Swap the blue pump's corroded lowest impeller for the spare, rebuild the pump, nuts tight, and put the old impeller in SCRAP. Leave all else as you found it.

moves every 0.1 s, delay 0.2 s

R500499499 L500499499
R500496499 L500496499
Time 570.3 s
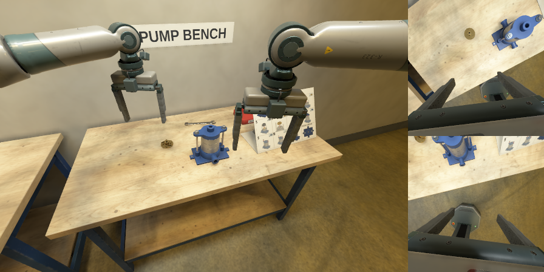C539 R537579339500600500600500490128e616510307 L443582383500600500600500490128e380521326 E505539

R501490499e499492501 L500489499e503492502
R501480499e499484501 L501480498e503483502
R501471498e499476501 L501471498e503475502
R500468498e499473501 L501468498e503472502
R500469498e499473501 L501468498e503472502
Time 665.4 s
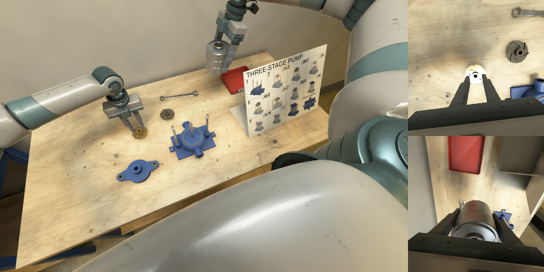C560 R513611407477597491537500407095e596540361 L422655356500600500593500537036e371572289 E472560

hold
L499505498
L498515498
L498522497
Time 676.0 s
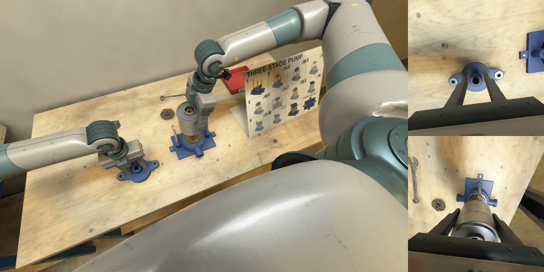C560 R486631345477597491536500407095e582547368 L429661310500600500593500537050e356577269 E472560

R500514498
R500514498
R500514498
R500514499
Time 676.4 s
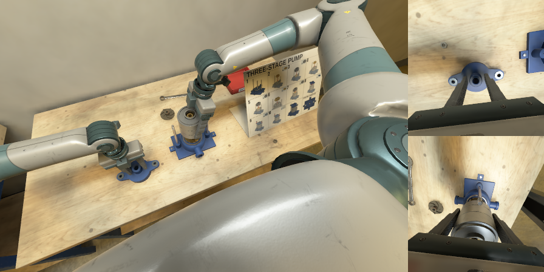C560 R486637345477597491536500407095e582551368 L429661310500600500593500537050e356577269 E472560

R501514498
R500513498
R500512498e496505500
R500511499
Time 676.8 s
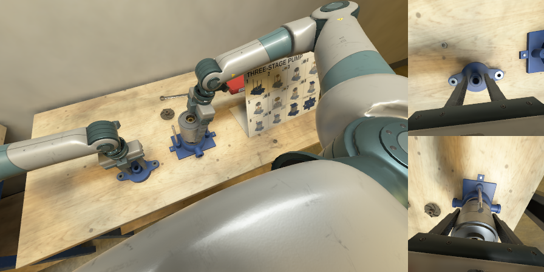C560 R485644345477597491536500407095e581555367 L429661310500600500593500537050e356577269 E472560

R500509498
R500508498
R500507498
R501506498
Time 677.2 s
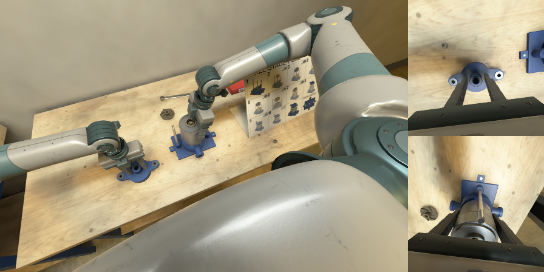C560 R486650345477597491536500407095e580558367 L429661310500600500593500537050e356577269 E472560

hold
hold
hold
hold
